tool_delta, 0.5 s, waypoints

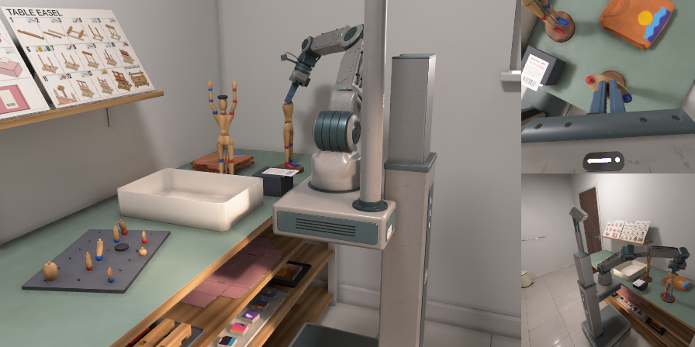R 101 271 2017, -45 89 -4, -9 0 100, 5. Base. Camera 564, -1 27 96, 100 3 0

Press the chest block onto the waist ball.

R500500500501499500515 B500500500
